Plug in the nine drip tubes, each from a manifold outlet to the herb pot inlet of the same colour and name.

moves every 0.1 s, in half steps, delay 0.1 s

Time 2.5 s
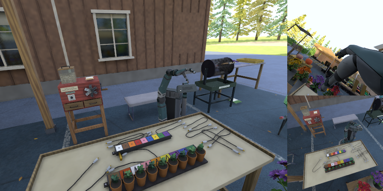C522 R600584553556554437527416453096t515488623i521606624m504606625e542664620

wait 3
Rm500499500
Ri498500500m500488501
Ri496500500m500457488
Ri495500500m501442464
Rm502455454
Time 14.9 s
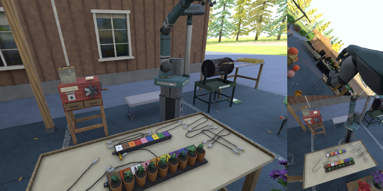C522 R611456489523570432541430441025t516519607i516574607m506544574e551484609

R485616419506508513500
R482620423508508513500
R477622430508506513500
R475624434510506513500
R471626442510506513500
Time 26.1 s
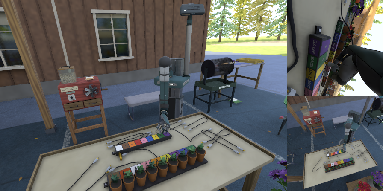C522 R521664468433550445563500422002t518533607i518556609m506545562e538546526

hold
hold
R504504503505502495500
R507508505507502491500
R507506505
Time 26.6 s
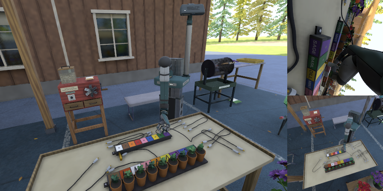C522 R522665469433551446563500422002t518533607i518556609m506545562e538546526

R504506503
R500508500
R500510500
R501506504
R503506508
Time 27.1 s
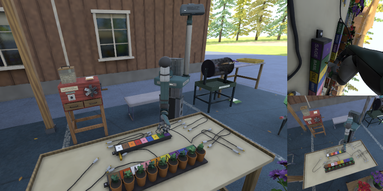C522 R523666469434554447562500422002t518533607i518556609m506545562e539547526

R501508508
R501510506
hold
hold
hold
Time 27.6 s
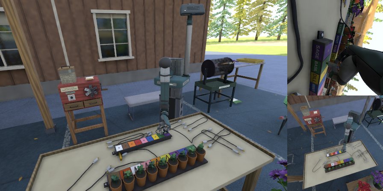C522 R523667469434554447563499422002t517534607i518556609m506545562e539548525

hold
hold
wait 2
R497512506
R497518508
R497524510
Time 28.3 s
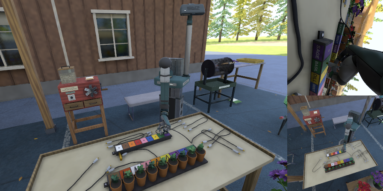C522 R523668469434554447562499422002t518534607i518556609m506545562e539548525

R496524512
R498526512t503520488i506477481
R500524514
R500526514504500499500t504520487i505477482
hold
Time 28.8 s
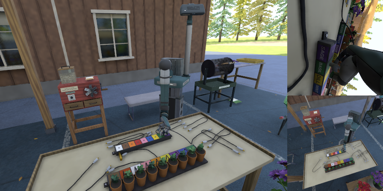C522 R523671470434553447562498422001t514535606i518557609m506545562e538551525

R498510512
R499498510
R499496508
R499496508
hold
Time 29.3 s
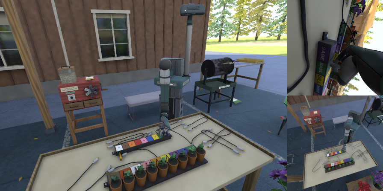C522 R523671470435555448562499422001t515535606i519558610m506545562e538551525

hold
hold
hold
hold
hold
hold
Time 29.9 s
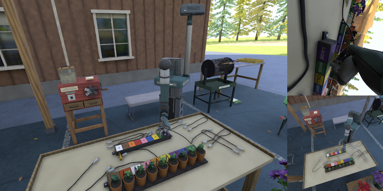C522 R523671470434554448562499422001t516535606i519558610m506545562e538551525

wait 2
Rt503515491i504481487
Rt501505497i501493496
Rt500499500i500501500
Rt500496501i500503500
Rt500494501i500504499
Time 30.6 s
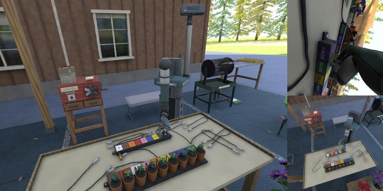C522 R523671470434555448562500422002t516535605i518560611m506545562e538551525

Rt499484501i498516497m500499505
Ri498519495m500499506
Rt500490500i498515497m500500506
Rt501496500i500504499m500500506
Ri500498501m500500506
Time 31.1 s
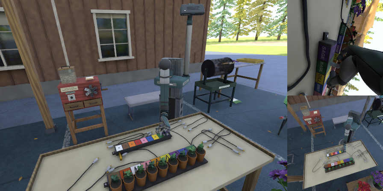C522 R523671471434555448562500422028t515519607i516579607m506544568e538550525

R502498502i500497501
R509490509500498500500
R522476519500496500500i500499500m500500501
R538454529500494498500
R554438535501492496500
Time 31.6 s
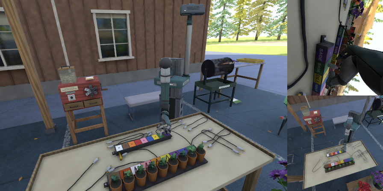C522 R526667473435555447564500423027t516518607i516576608m506544574e539548525

R570444536504492488500
R587464532509494477500
R601490526512496467500
R614512523515498462500
R620522522519500460500
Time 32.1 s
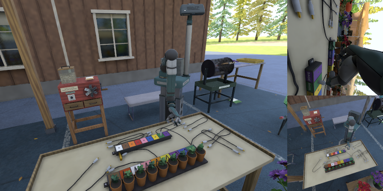C522 R548659482450569448567492426027t516518607i516576608m506544574e551534529

R624524523524502459500
R624524521523502461500
R624526521525504465500
R624526521527504467500
R626526521528506469500
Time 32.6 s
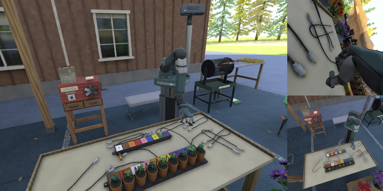C522 R580666488476591465561486422027t516518607i516576608m506544574e568533531

R626526521528508471500
R626526521528510473500
R620526522528510475500
R610524521527510479500
R585518515520510487500
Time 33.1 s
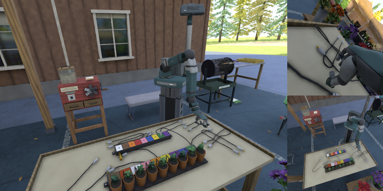C522 R611674494497600491552494415027t516518607i516576608m506544574e586536536

R557510510513506492500
R529506506507504495500
R512502504
hold
hold
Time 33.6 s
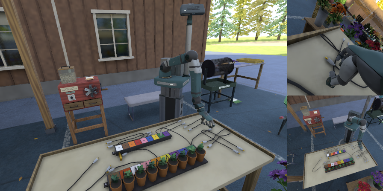C522 R622676496503600500548498412027t516518607i516576608m506544574e592538538

R508506489500502498500t501506500i501494500
R515514478t501512499i501488500
R515520478502504498500i501488500
R510520485i501488500
R505522493500502498500t500503500i500495500
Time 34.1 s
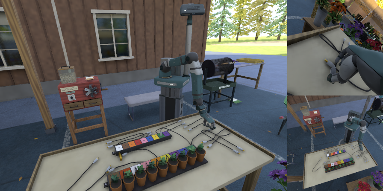C522 R625679492504600501546499411011t517529606i517565608m506544574e593542537

R502524498t500504500i500495500
R500518500t500505500i500496500
R500510500t500497500i501497499
R498504500t500498499i501495498m500500498
Rt500501498i501494497m500500497
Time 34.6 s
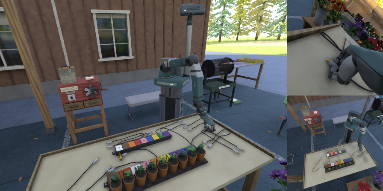C522 R625683491505600501546498411005t517532606i518559608m506544574e594546536

R500502500m500500497
R500502500500502498500t501504499i501495499m500500497
R494502501503514490500t501504499i501494498m500500497
R486502502507528481500m500500497
R477504503510546469500t500502499m500500497
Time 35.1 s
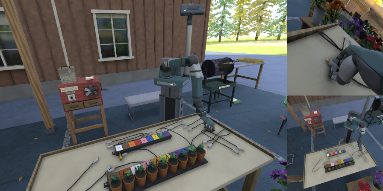C522 R625683492509600501540498408002t518533606i519556608m506544569e594547536

R471504504510558457500m500500497
R467506506507564446500t500504498i501492497m500500497
R465506505502562442500
R467504506499550447500m500500497
R473506504497536459500m500501498
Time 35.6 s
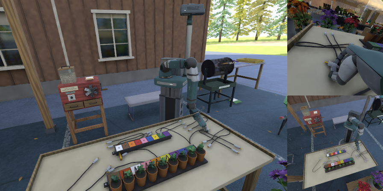C522 R619683492549587492490497401002t518533606i518556608m506544565e590551532

R481506504497520477500t499503498i501493497
Rt499502499i501494498
R496504501500502498500i501495498m500500502
Rt500501499m500499503
Rm500499504
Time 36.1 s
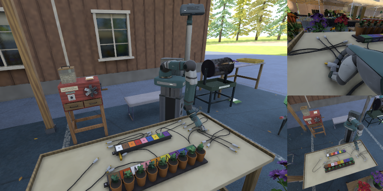C522 R617683492559579484478498403003t518533607i519556609m506545564e589556531

Rt500504498i501493497m500499504
Rt500511494i502487493
Rt501519489i504480487m500501500
Rt502523485i505478483m500501498
R500500500i504477483m500500497
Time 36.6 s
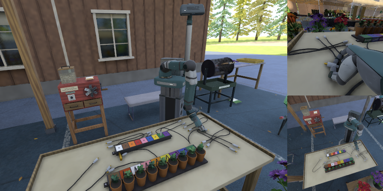C522 R617683492559579484477498403002t518533607i520555609m506544568e588556531

R500486502m500500497
R496464499497498504500m500500497
R493432493493494509500
R490408487490488517500
R484394482485484524500
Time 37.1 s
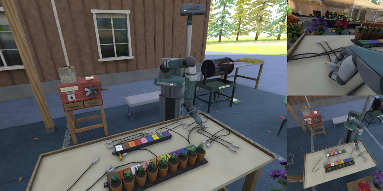C522 R616673491556581484481494402001t518534607i518555609m506544564e587549532

R481390479482480528500
R481390477482480530500
R481390477482478532500
R479388477482478532500
R479390475481478534500
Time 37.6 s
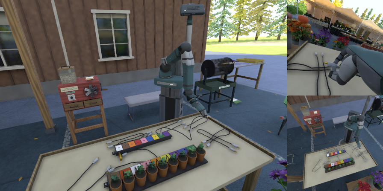C522 R610645485537590478503476403001t518534607i518555609m506544563e580522541

R477396475479476538500
R475408472477474539500
R472430470476474543500
R470456468476472547500
R468480465475470551500
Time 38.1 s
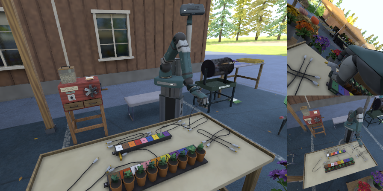C522 R602622477510593465535464414001t518534607i518555609m506544563e571504555

R469496464473470553500
R466504465472470555500
R466504465472472557500
R466504467474472557500
R462504465474474557500
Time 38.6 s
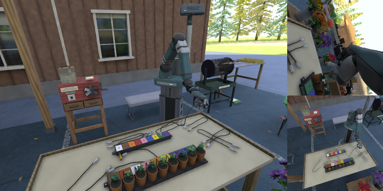C522 R593621467479579442572472436001t518534607i518555609m506544563e569506552

R457506458474478555500
R450508451477482551500
R443518444484492542500
R443534442490498529500
R447560446494504513500
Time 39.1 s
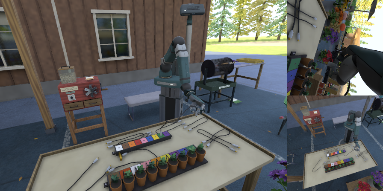C522 R580623454460553425587497451001t518534607i518555609m506544563e567512545

R455580456497508504500
R465596463500508500500
R472602466500506500500
R481602461500504500500
R488596452500504500500
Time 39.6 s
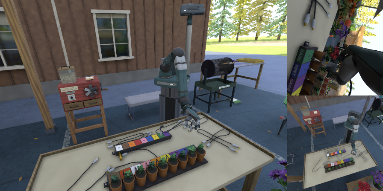C522 R570645443454550427584500446001t518534607i518555609m506544563e564532531

R497584445
R503568448
R505546462
R505526476
R505510491
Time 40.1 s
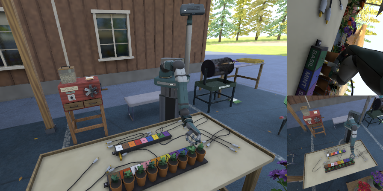C522 R569663431452550428584500445001t518534607i518555609m506544563e563554524

hold
hold
hold
R500500500
hold
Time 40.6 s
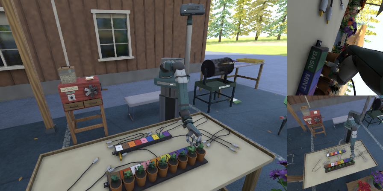C522 R570664430453550428584500445001t518534607i518555609m506544563e564556523

R500504498503502496500
R501506494507504495500
R501506494509502495500
R500504498
R500506500
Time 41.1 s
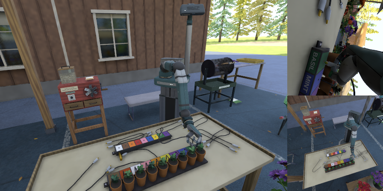C522 R570666429453554431583500444001t518534607i518555609m506544563e564557523

R500510500
R499508506
R500508516
R500510516
R499510508
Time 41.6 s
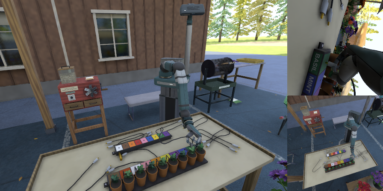C522 R570667431453554430583500444001t518534607i518556609m506544563e564557523

R497510504
hold
hold
hold
hold
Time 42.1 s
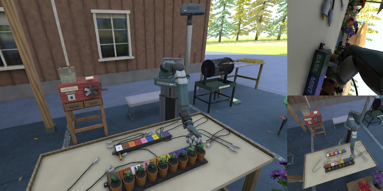C522 R570668431453554430583500444001t518534607i518556610m506544563e564558523

hold
hold
hold
hold
R495508505
R493512507
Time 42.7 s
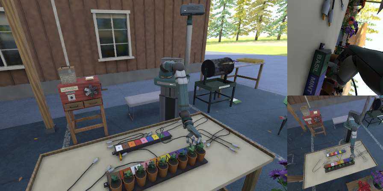C522 R570668431453554430583500444001t518534607i518556610m506544563e564558523

R495518507t502522486i506476481m500501499
R495524507502500500500
R495528509
R494528511
R494526513
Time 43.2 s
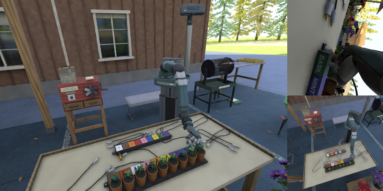C522 R570670431453554430583499444001t517535606i518556610m506545563e564560523

R494526511
R495514509
R495504507
R495502507
hold
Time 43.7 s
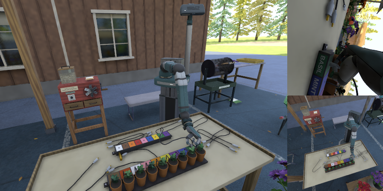C522 R570670431453554430583499444001t515535606i518557610m506545563e564560523

R497502508
hold
Rt503516490i504480486
R495500507t501506497i501492496
R497498510t500499500i500501500
R498492518t500496501i500503500
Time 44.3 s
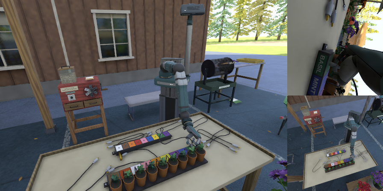C522 R570670432453554431583500444002t516535606i518558611m506545563e564560523

R502480529t500494501i500504499
R504454543500498500500t499484501i498515496m500499505
R505428555502500498500t499488500i498518494m500498507
R495406552507504491500t500490501i498513497m500499508
R483398540514512486500t501495499i500503499m500500506
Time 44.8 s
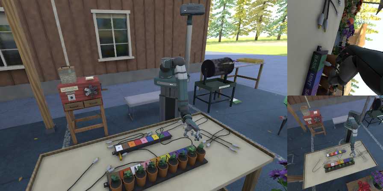C522 R571659442454556431583499444024t515521607i516576607m506543568e564548525

R468400526521520477500m500500505
R463408517528528469500
R466424510531534464500
R473438504533538462500
R478448499533538464500
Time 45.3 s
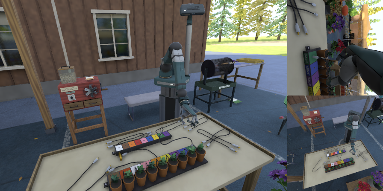C522 R564637448459580456568494427027t516518606i516576607m506543574e560522536

R482454500529536468500
R486464500521528477500
R490476499514518486500
R496490499507508493500
hold
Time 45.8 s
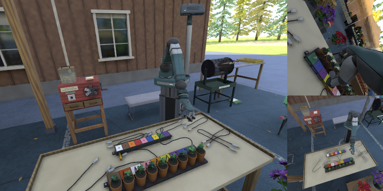C522 R561629449470594482546498411027t516518606i516576607m506543574e556514542

R498500500500500500500
hold
hold
hold
R513512506501502496500
R529528512501504492500
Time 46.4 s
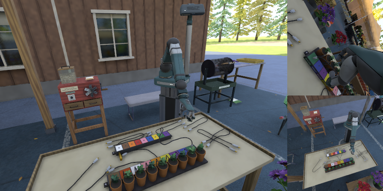C522 R561629449470594482546498411027t516518606i516576607m506543574e556514542

R552550519500506486500
R571568524501508480500
R585580530501510476500
R589586532501512474500
R587590532501510476500
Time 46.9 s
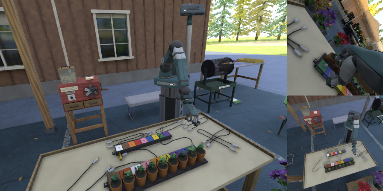C522 R575642454483597485539493408027t516518606i516576607m506543574e562521537

R581592529501508478500
R562596522502506482500
R540598515502504488500
R519582507
R508556503
